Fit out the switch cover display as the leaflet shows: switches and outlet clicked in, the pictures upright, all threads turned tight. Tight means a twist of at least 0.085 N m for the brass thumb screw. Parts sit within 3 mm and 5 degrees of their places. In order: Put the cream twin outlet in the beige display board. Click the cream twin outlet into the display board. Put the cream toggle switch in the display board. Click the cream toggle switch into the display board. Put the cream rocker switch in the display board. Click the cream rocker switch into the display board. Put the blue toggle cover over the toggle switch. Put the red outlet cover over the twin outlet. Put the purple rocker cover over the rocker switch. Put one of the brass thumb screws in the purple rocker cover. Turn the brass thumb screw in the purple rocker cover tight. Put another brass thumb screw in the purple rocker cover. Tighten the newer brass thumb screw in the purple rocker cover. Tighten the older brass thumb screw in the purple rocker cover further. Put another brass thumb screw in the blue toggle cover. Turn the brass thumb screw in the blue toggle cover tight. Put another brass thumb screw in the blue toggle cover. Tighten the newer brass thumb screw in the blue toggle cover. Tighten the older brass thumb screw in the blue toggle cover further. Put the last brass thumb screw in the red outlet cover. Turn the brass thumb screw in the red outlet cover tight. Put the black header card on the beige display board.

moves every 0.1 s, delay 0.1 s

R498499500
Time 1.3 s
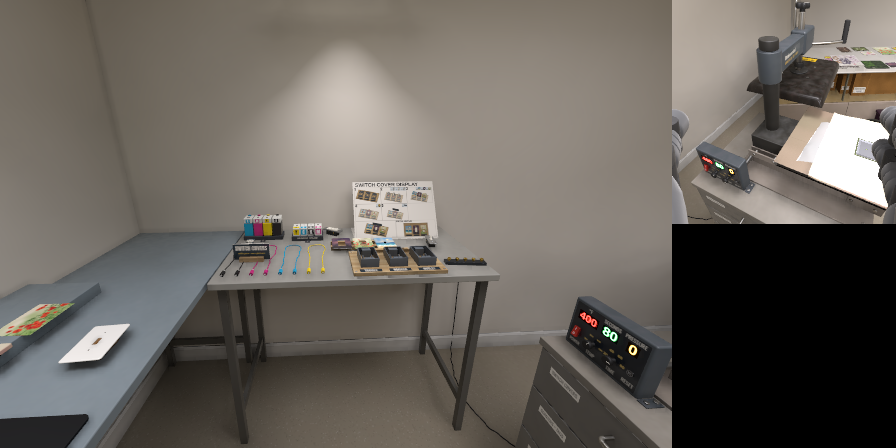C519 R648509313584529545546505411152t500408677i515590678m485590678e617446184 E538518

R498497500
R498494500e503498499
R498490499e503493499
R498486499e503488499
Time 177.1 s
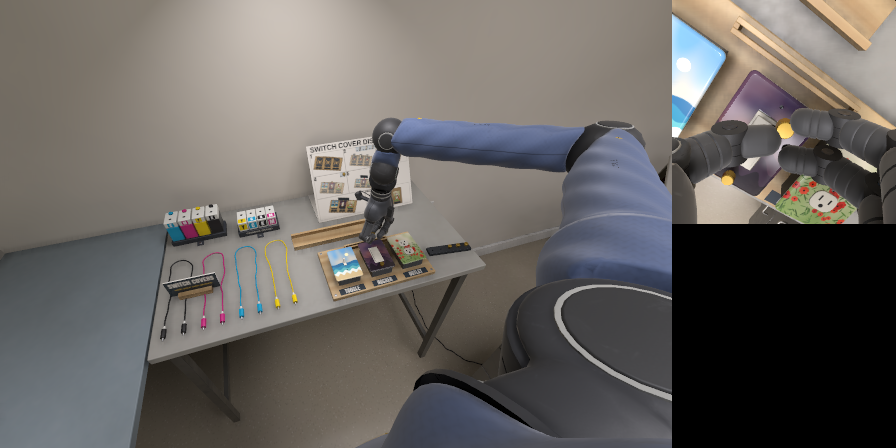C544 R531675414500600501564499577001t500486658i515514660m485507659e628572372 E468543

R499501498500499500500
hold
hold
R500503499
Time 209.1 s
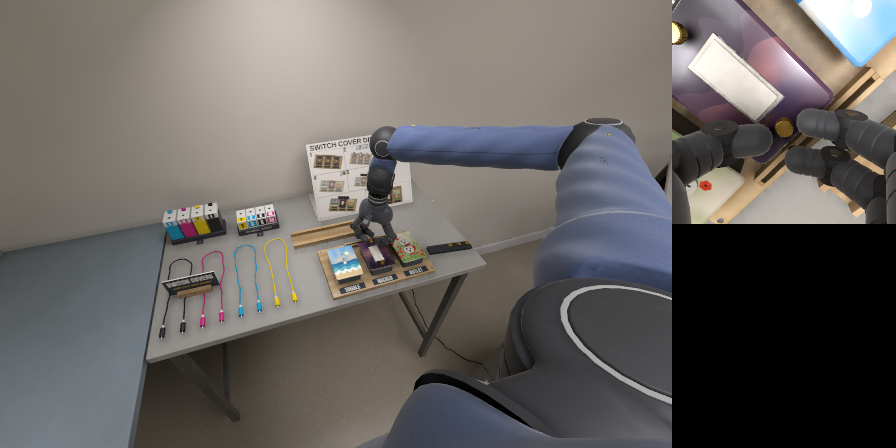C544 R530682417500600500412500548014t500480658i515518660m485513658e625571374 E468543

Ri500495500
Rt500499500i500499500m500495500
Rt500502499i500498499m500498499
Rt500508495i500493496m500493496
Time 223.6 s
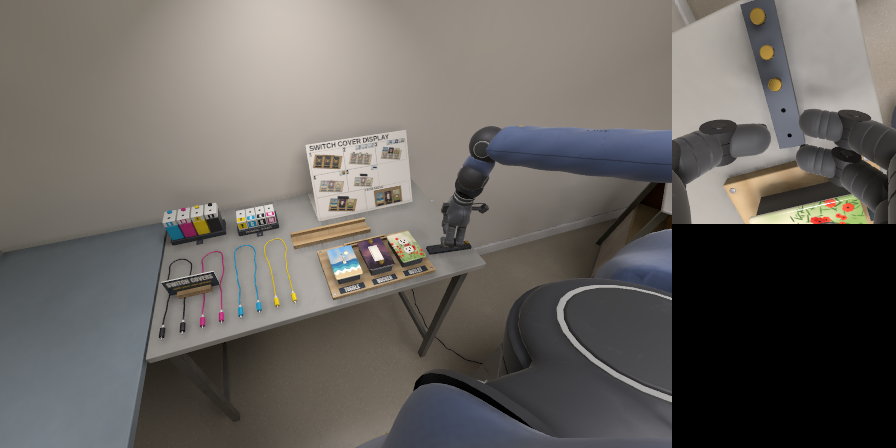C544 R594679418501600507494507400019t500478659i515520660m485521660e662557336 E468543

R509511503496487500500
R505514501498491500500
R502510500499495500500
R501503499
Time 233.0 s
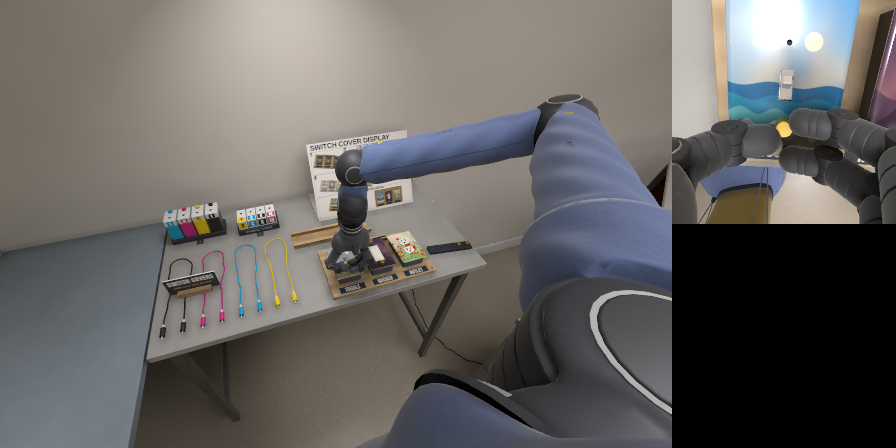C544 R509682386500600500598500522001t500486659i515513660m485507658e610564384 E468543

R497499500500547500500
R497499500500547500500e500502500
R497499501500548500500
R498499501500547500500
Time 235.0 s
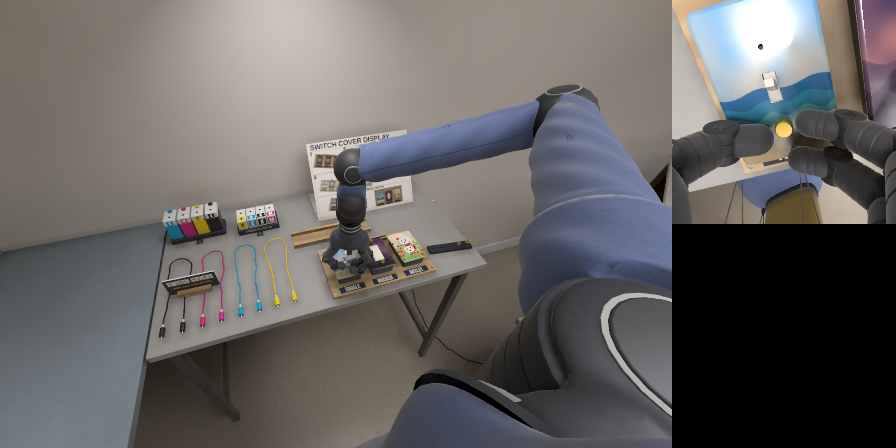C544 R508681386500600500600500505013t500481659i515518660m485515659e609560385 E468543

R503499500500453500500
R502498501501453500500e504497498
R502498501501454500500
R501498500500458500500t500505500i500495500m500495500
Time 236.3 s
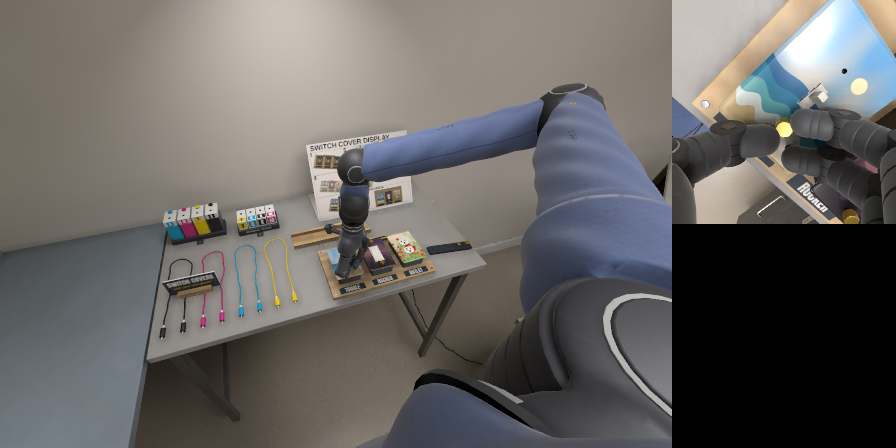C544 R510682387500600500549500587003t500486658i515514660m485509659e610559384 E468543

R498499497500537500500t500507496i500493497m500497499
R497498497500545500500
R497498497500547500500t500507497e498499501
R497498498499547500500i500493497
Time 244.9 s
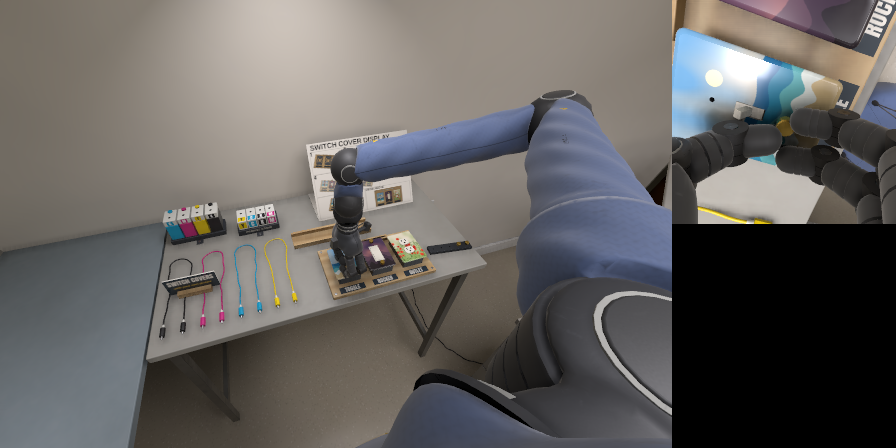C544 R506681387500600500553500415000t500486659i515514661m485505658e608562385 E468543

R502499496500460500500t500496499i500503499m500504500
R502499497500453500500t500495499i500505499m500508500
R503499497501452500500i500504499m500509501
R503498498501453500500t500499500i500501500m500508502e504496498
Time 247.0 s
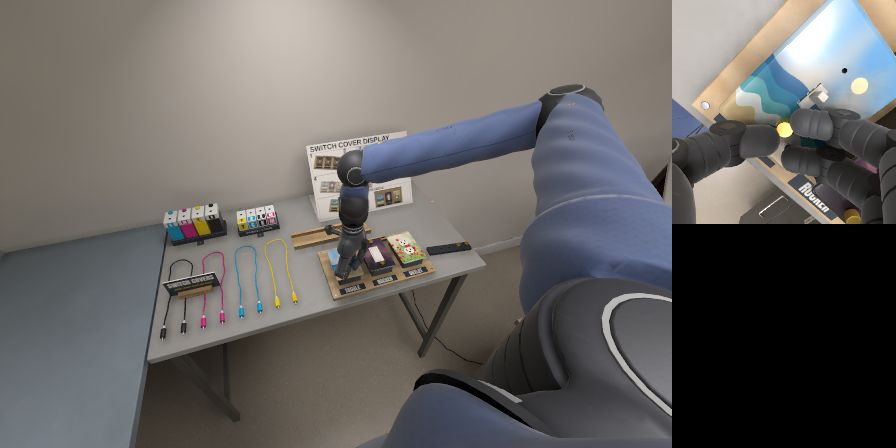C544 R510683387500600500552500586003t500485658i515514660m485509658e610560384 E468543

R497498497500546500500t500503498i500496498m500499499e499502501
R497499497500546500500t500504498i500495498
R497498497500546500500t500505498m500498499
R497498498500547500500t500505497i500494497m500498499e500502500
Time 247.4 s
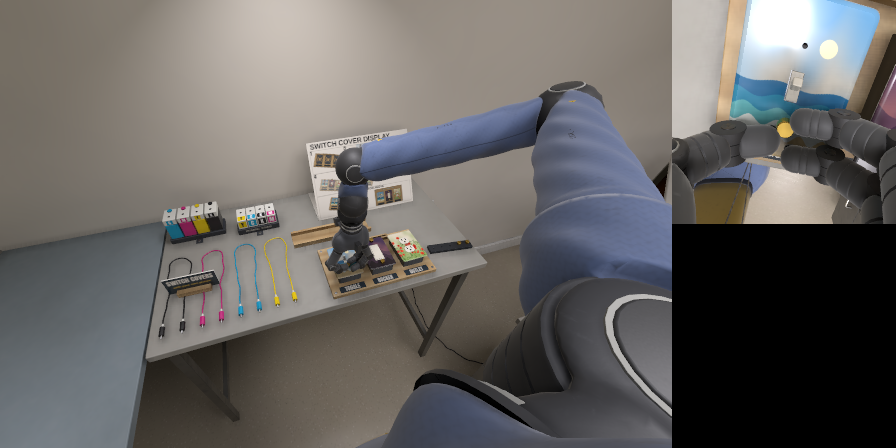C544 R509680386500600500593500538003t500485658i515514660m485508658e610558385 E468543

R496499498499548500500t500506496m500498499
R496499499499549500500i500494497m500498499
R497498500500549500500t500507497i500492497m500498500e499504500
R497498500500548500500m500498500
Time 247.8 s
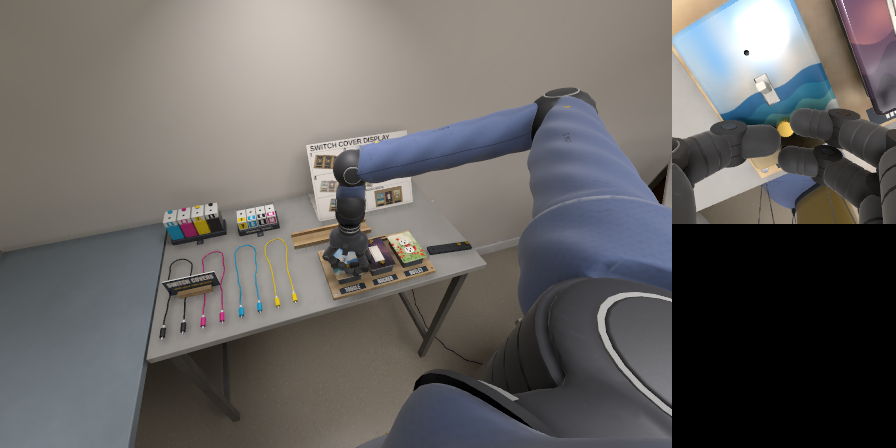C544 R507682386500600500595500467001t500486658i515513660m485506657e609561385 E468543

R497498500500548500500i500493497
R498499500500536500500t500503498i500496498m500500499
R499499499500517500500t500500499i500500499m500501500
R500499497500493499500t500498500i500502500m500503500e499497501
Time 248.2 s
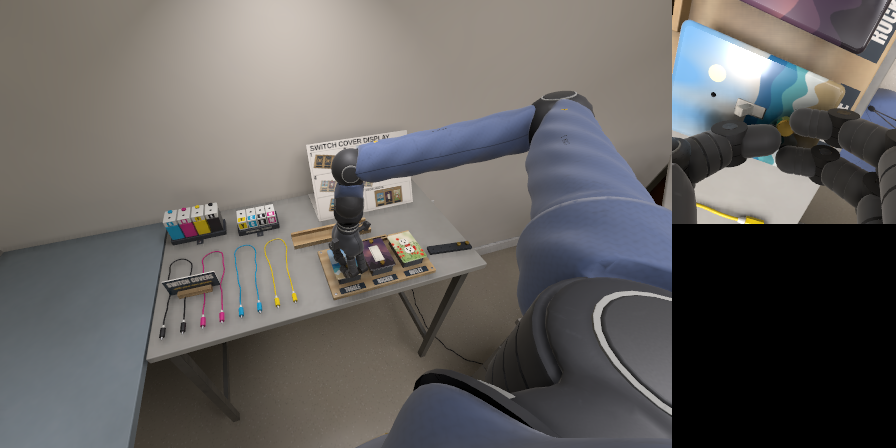C544 R506682387500600500555500416000t500486658i515514661m485505657e608563385 E468543

R501499496500469499500t500497500i500503500m500504501
R502498497500455500500t500496500i500504500m500505500
R503498497501452500500e506498497
R503499497501453500500t500499500i500501500m500506501
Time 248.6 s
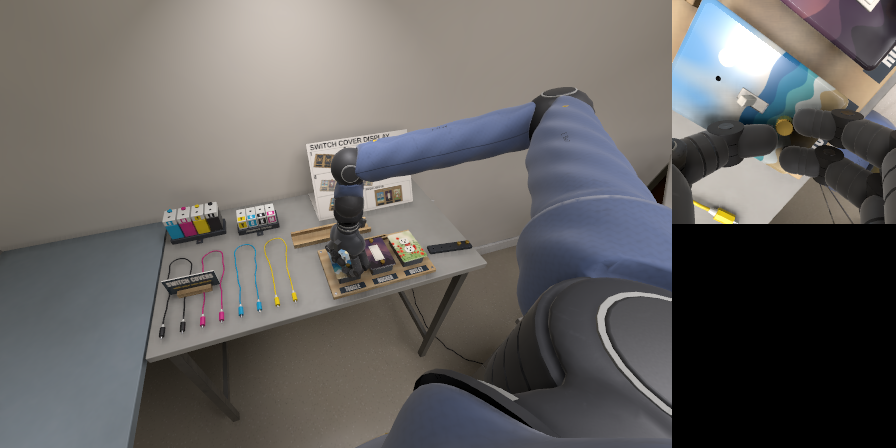C544 R507681386500600500581500441007t500483658i515516661m485508658e608561385 E468543

R502499498500454500500m500506502
R502499499500454500500m500506502e505498498
R502498500501453500500i500499499
R503498499501453500500m500502501e503496498
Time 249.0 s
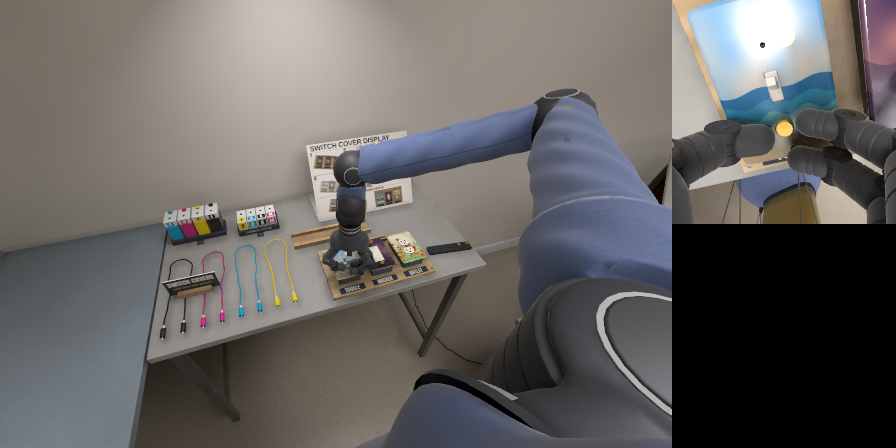C544 R508682386500600500600500498011t500482658i515518661m485514659e609561385 E468543

R503497500500454500500
R502498500500454500500
R502499500500454500500
R502499500501467500500e501496499
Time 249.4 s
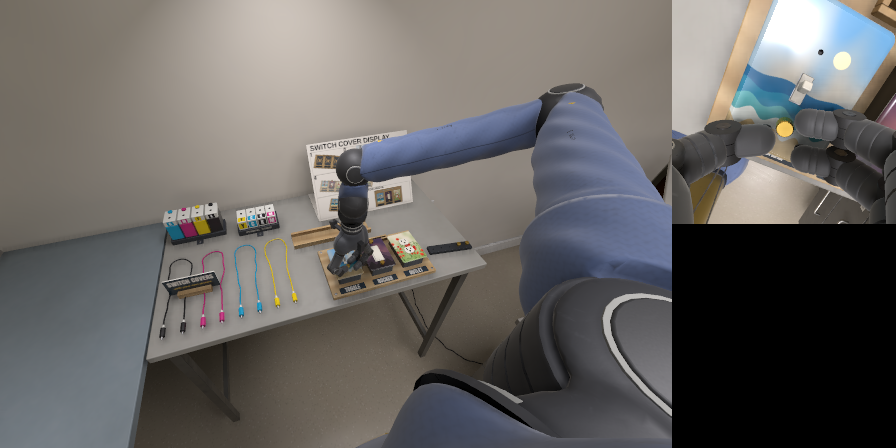C544 R509682387500600500572500570012t500482658i515517660m485516660e610559384 E468543

R501499500501486500500
hold
hold
Rt500502500i500499500m500499500
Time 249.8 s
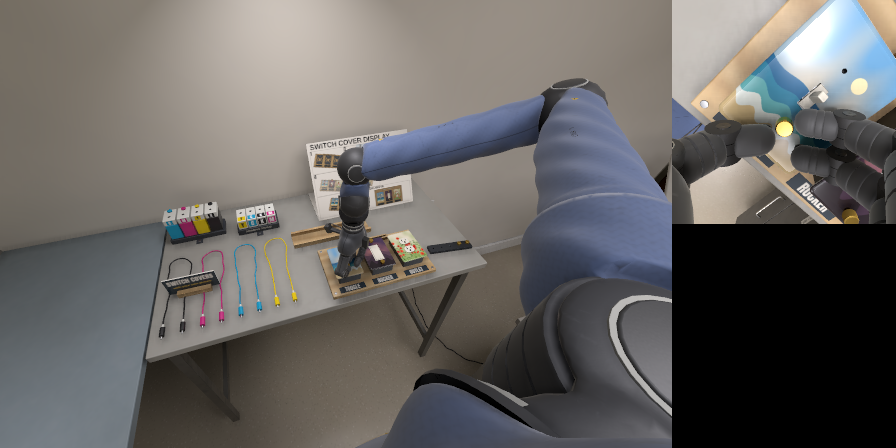C544 R510681387500600500548500588012t500482658i515517660m485516660e610557384 E468543

Rt500505500i500495500m500495500
hold
Rt500504500i500495500m500495500
Rt500499500i500501500m500495500
Rm500495500
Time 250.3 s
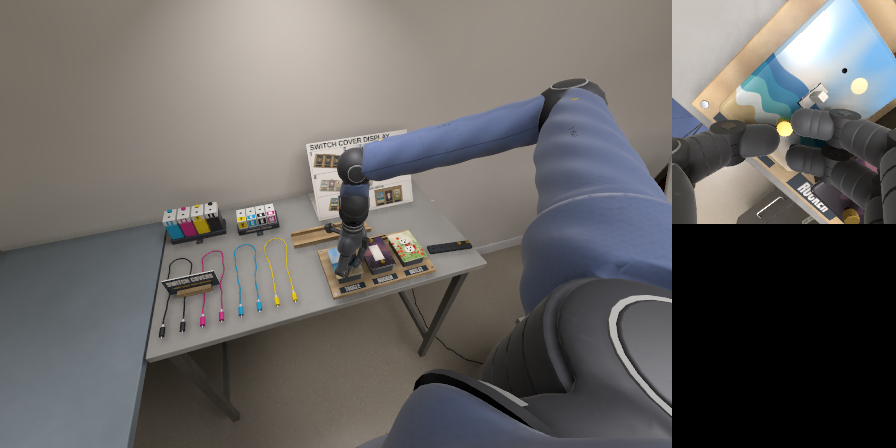C544 R510681387500600500548500588005t500485659i515514661m485512660e610557384 E468543

Rt500500499i500498499m500501500
Rt500504498i500496498m500500499
Rt500507497i500494498m500498498
Rt500508496i500493497m500496497
Rt500507496m500497498
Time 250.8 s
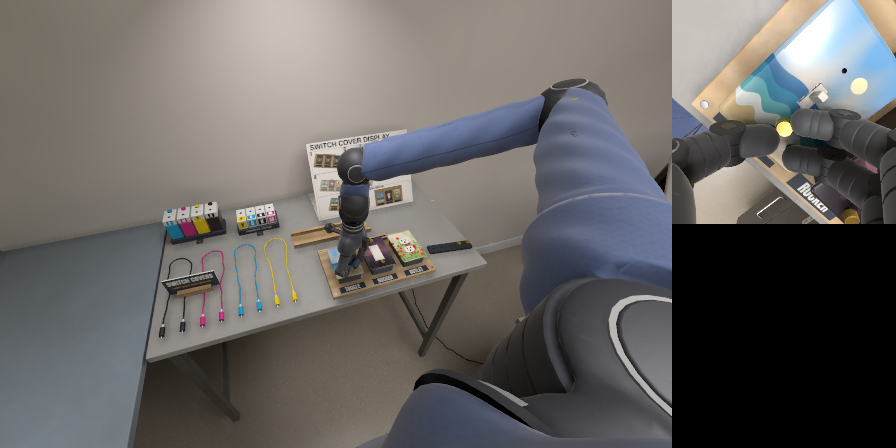C544 R510681387500600500548500588004t500485658i515514660m485509659e610557384 E468543

R499499498500514500500m500498499
R498498497500533500500
R497498497500543500500
R497498497499546500500t500507496i500492497m500499500
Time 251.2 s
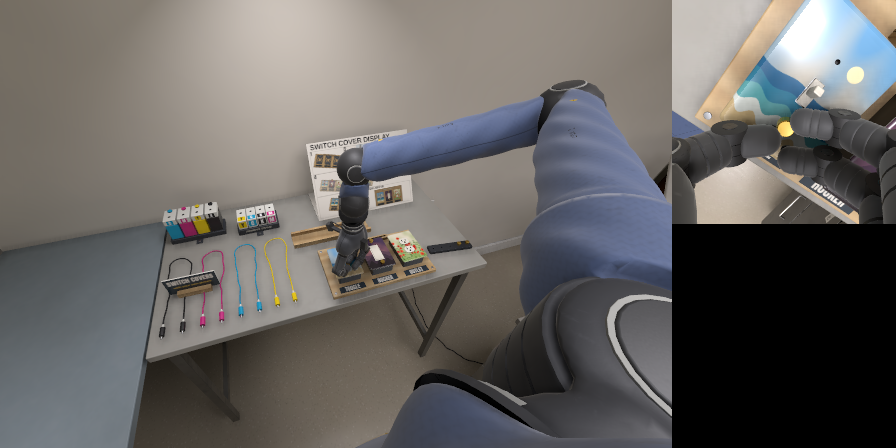C544 R509681387500600500567500574001t500486658i515514660m485506657e610558384 E468543

R497498497499546500500e499503500
R497499498500547500500
R497499498500548500500
R497498499500548500500e499504500
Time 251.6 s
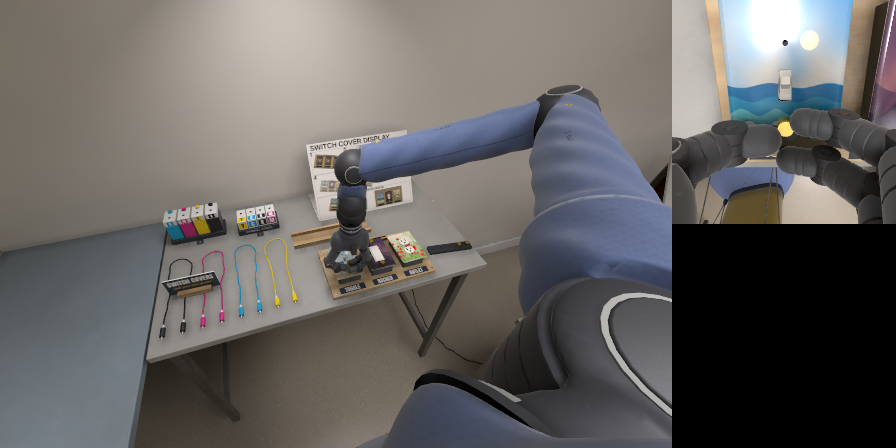C544 R508682386500600500599500514000t500486658i515514660m485505657e609560385 E468543

R497499499500548500500
R497499500500548500500
R497499500500548500500e497501501
R498499500500545500500t500505497i500494497
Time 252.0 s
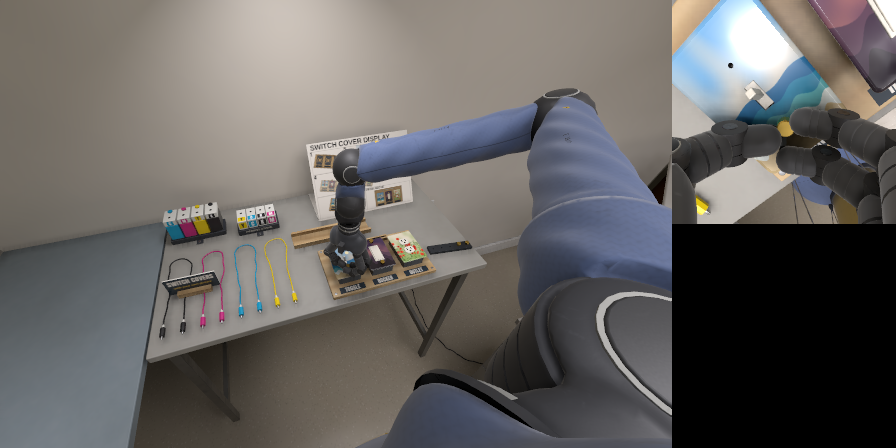C544 R507681386500600500588500453000t500486658i515513661m485505657e609562385 E468543

R498499499500529500500t500502499i500498499
R499499498499509500500t500499500i500501500m500501500
R500499497500483500500t500498500i500502500m500502500
R501499496500462499500t500496500i500504500m500504500
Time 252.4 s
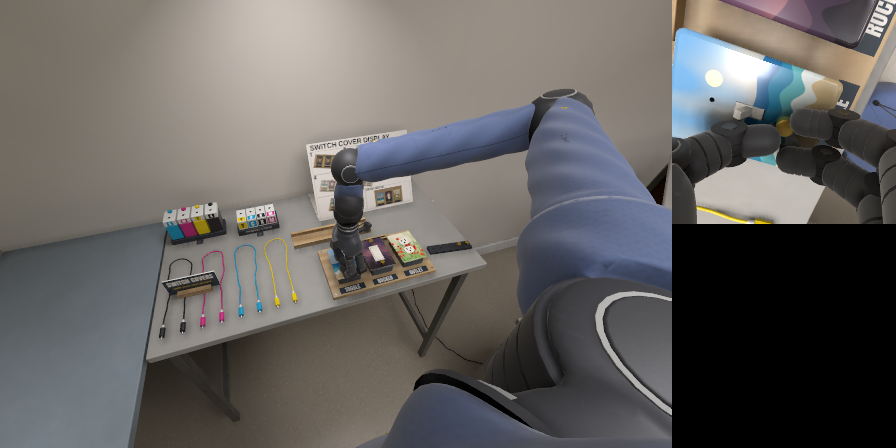C544 R506681387500600500553500415001t500486659i515514661m485505657e608562385 E468543

R502498496501453499500t500495500i500504500m500505500e503498499
R503498497501452500500i500504500e503495498
R503498498500453500500t500499500i500501500m500506501
R503499498500454500500m500506502
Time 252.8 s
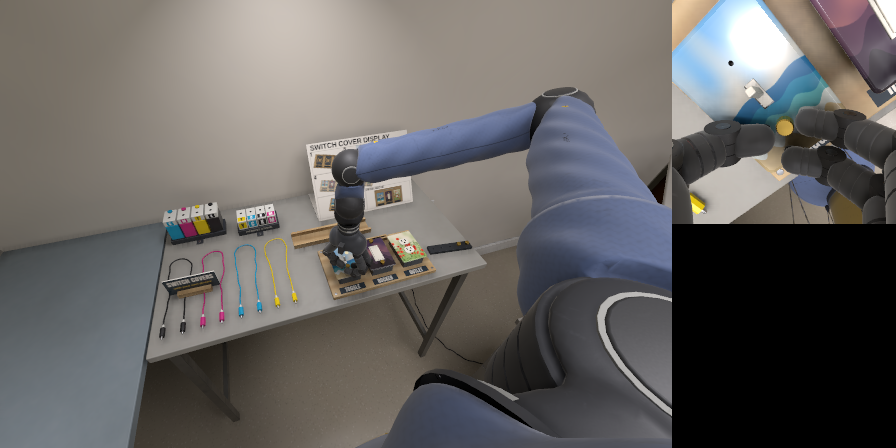C544 R507681386500600501589500455009t500481659i515517661m485509657e608561385 E468543

R503499499500454500500
R503499499500453500500i500499500m500504502e504497498
R502498500501453500500
R502498500501453500500
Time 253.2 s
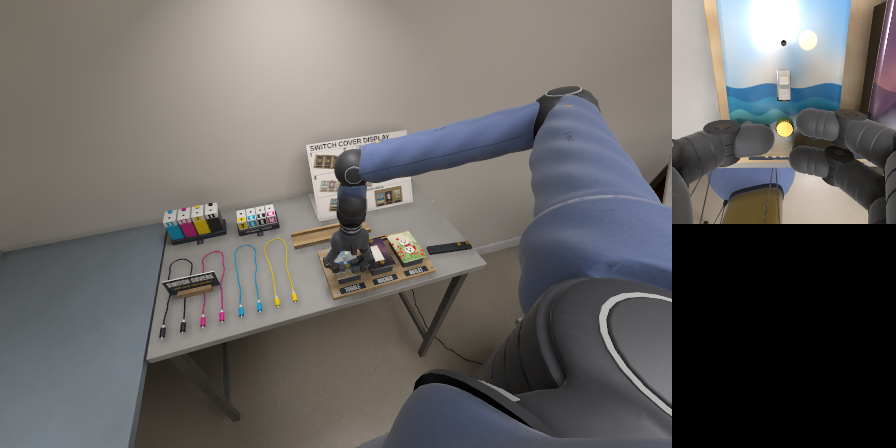C544 R509682386500600500595500531013t500481659i515518661m485515659e609560385 E468543

R502498500500454500500e504497498
R502499500500458500500t500506500i500494500m500496501
R501499500500475500500
R500499500500492500500m500495500
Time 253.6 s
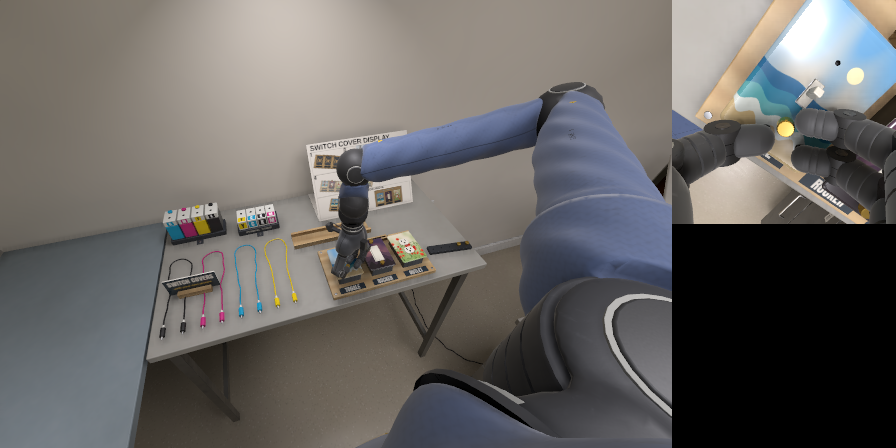C544 R510682387500600500554500584012t500482659i515517661m485516660e610559384 E468543

Rt500499500i500500499m500494500
Rm500494500
Ri500498499m500498500
Rt500503498i500495498m500500498
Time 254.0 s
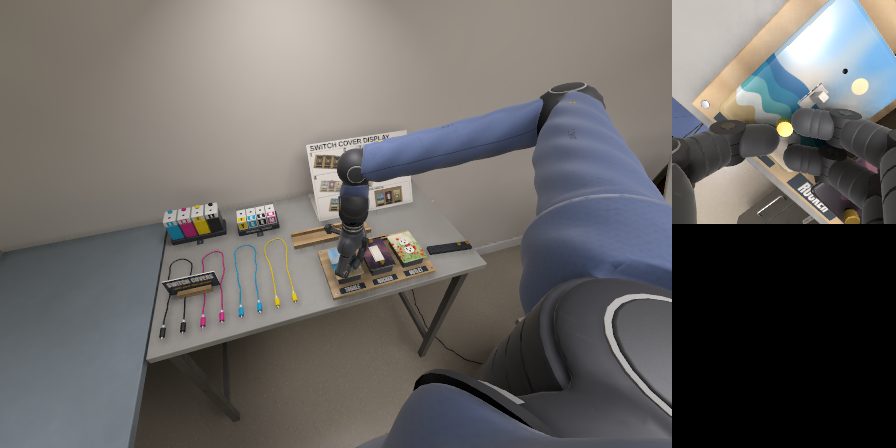C544 R510682387500600500548500588005t500485659i515515661m485510661e610559384 E468543

Rt500506497i500493498m500499498
R499498498501504500500t500508496i500493497m500497497
R498498497500521500500
R498498497500538500500t500507496i500493496m500497498e499502500
R497498497500545500500t500507496i500492496
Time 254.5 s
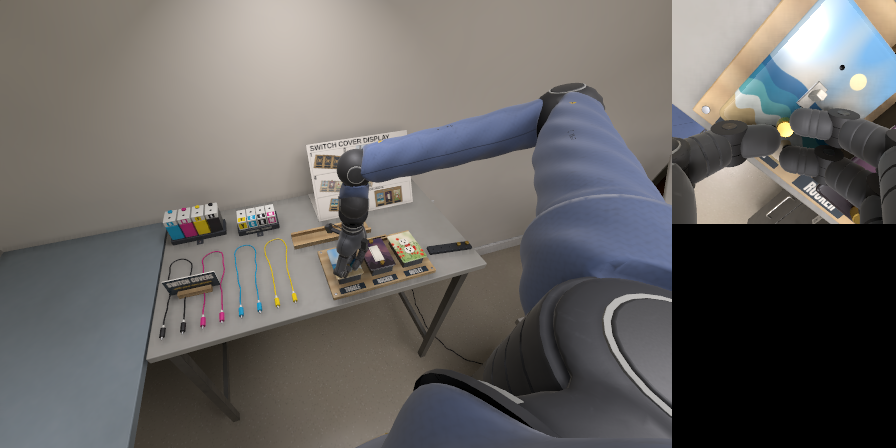C544 R509682387500600500560500580001t500486658i515513661m485507658e610559384 E468543

R497498497500546500500
R497498497500546500500m500499500
R497498498500547500500e500502500
R497498498500548500500
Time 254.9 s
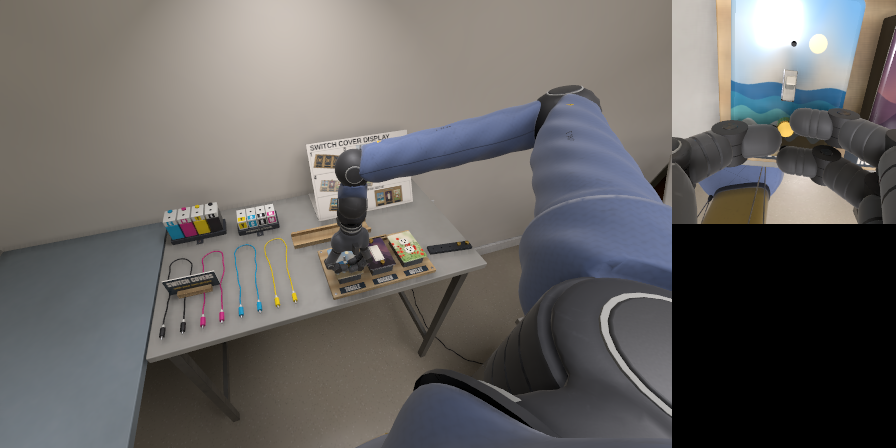C544 R508681386500600500594500533001t500486659i515513661m485505657e609560385 E468543

R497499499499548500500
R497499499499548500500e500503500
R497498500500549500500
R497498500500549500500
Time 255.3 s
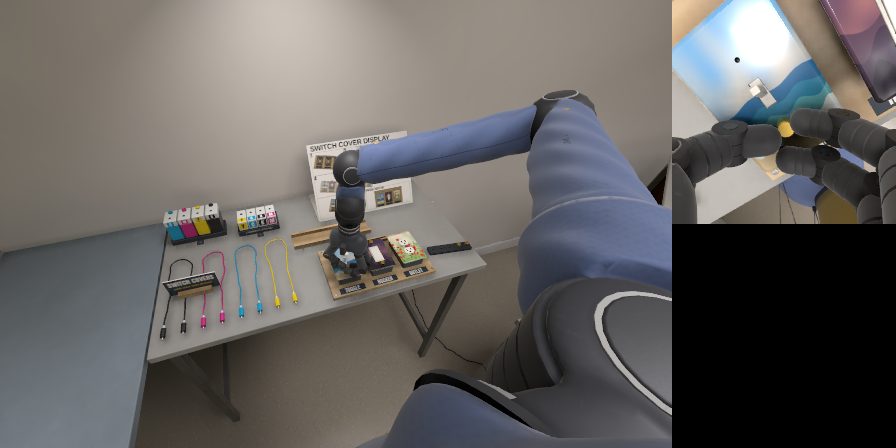C544 R507682386500600500589500454000t500486658i515513661m485505657e608562385 E468543

R498498500500540500500t500504498i500495498
R499498499500521500500t500501500i500499500
R500498497500498499500t500499500i500501500m500502500e498498501
R501499496500473499500t500497500i500503500m500503500e499496501
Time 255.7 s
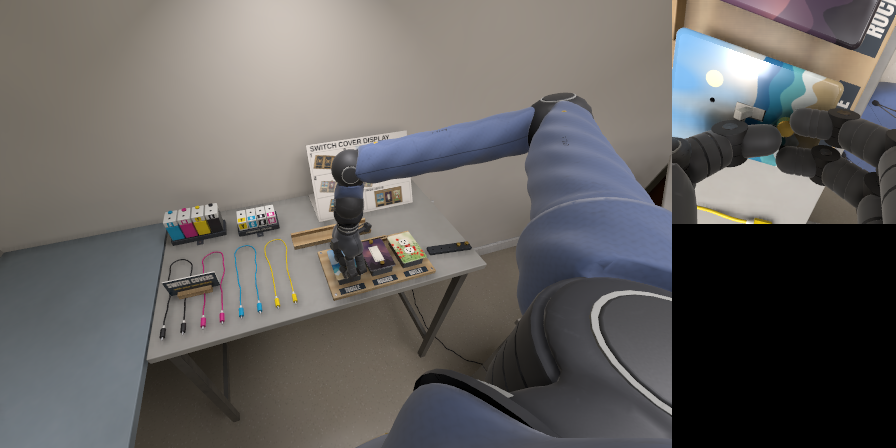C544 R506682387500600500553500415000t500486659i515514661m485505657e608563385 E468543

R501499496500457500500t500496499i500504499m500505500e502497499
R502498497500453500500t500496499i500504499e504498498
R503498498501453500500i500502500m500504501
R503499498501453500500t500499500m500506502
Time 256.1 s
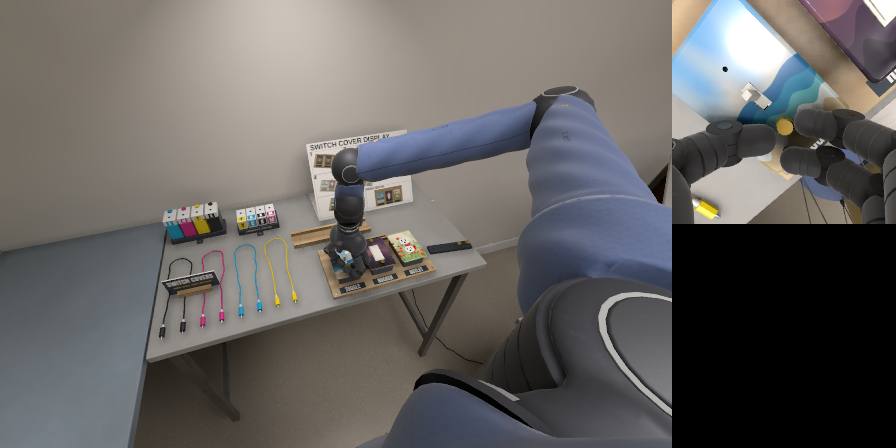C544 R507681386500600500588500453008t500482658i515517660m485509657e608561385 E468543

R503499498500453500500i500499500m500506502e504497498
R502499499500454500500m500505502
R502498499501454500500
R502498500501453500500m500502501
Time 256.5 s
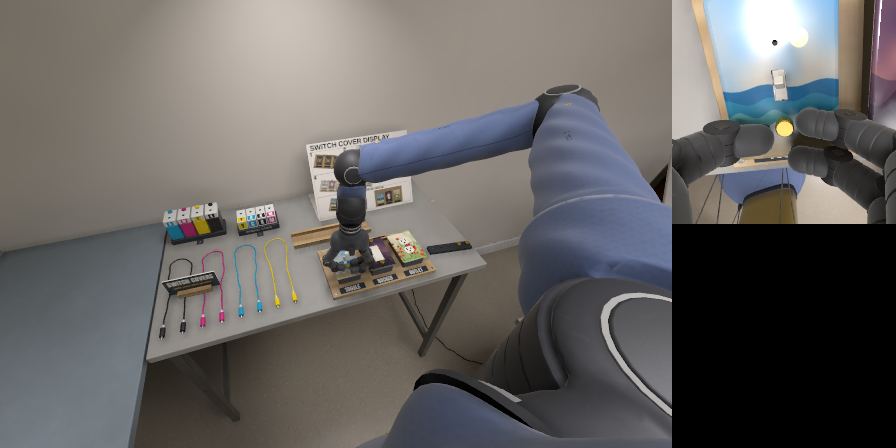C544 R508682386500600500598500521012t500481658i515518661m485515659e609560385 E468543

R502498500500453500500e505496498
R502498501500454500500
R502498501500464500500
R501500499500482500500
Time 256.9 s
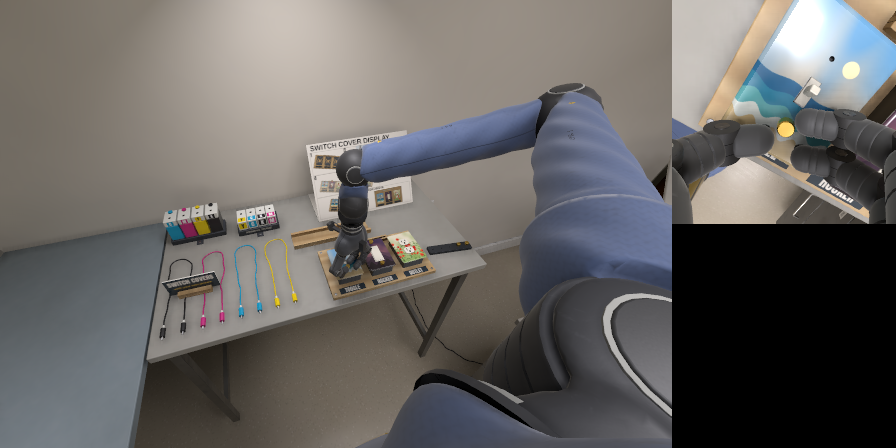C544 R509682387500600500561500579013t500481658i515517660m485516660e610559384 E468543

R500499499
hold
hold
Rt500505500i500495499m500496500
hold
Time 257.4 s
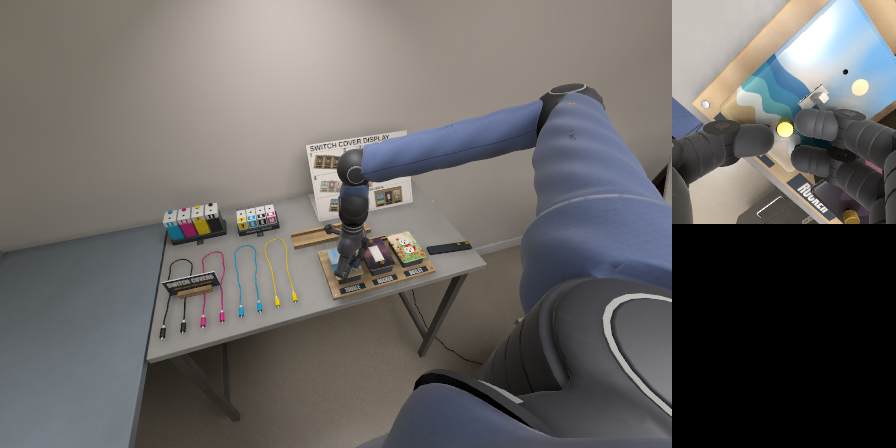C544 R510682387500600500548500588013t500481658i515517660m485516660e610559384 E468543

Rt500505500i500495500m500495500
Rt500501500i500501500m500495500
Rt500498500i500501500m500496500
Rm500495501
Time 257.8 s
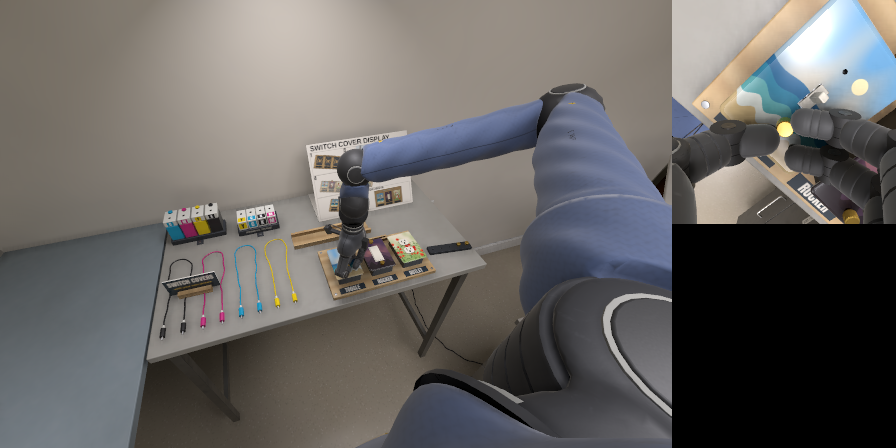C544 R510682387500600500548500588005t500485659i515515660m485511660e610559384 E468543

Rt500501499i500498499m500500499
Rt500505498i500495498m500499499
Rt500506497m500499498
Rt500503499i500497499m500500499
R499498498500510500500t500503499i500496499
R499498497500529500500
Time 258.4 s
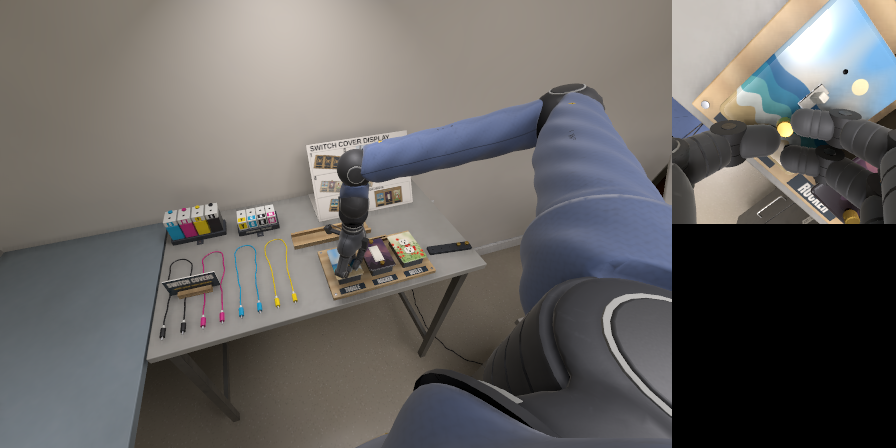C544 R510682387500600500548500588003t500486658i515514660m485508659e610559384 E468543

R498499497500542500500m500499500e499502500
R497499497500546500500t500504498i500495498
R497499497500546500500t500505498m500498500
R497499497500547500500t500505497i500494497m500498499e500503500
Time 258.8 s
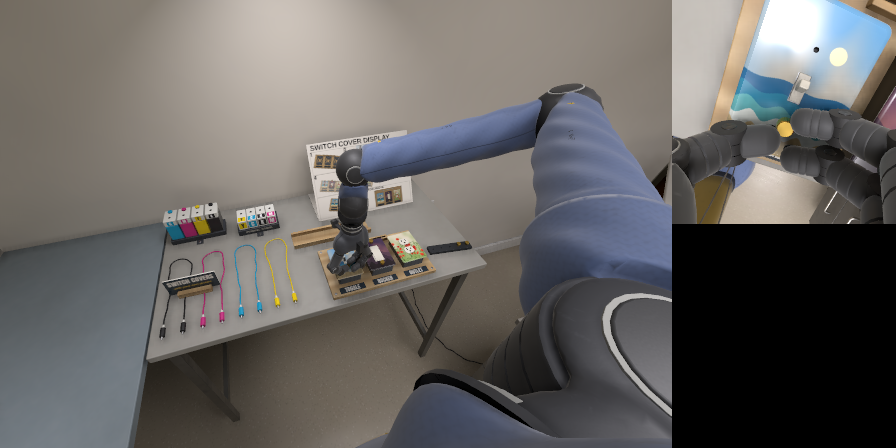C544 R509682387500600500586500550003t500486658i515514660m485508658e610559385 E468543

R497499498500548500500t500506497i500493497m500498499
R496499498499548500500t500507496i500493496m500498499
R496499499499548500500i500492496m500498499e498502501
R497499499500548500500
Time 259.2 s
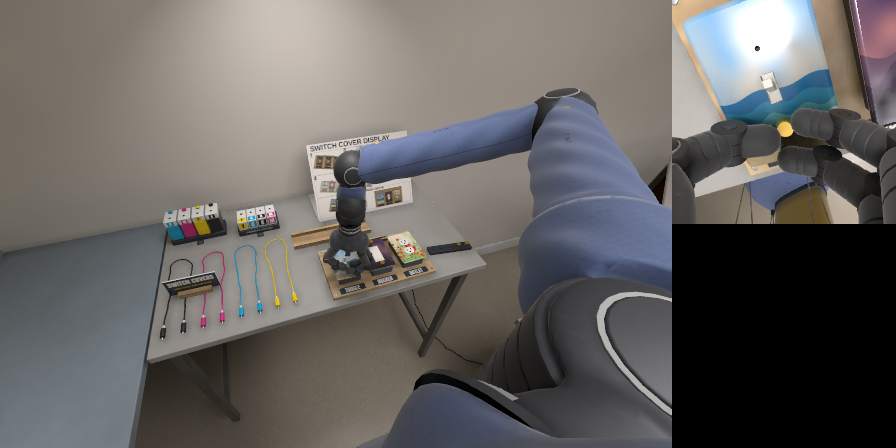C544 R508682386500600500598500481001t500486658i515514660m485506658e609562385 E468543

R497498500500548500500
R498498500500547500500t500506497i500493497
R498498499500533500500t500502499i500497499
Rt500499500i500501500m500501500
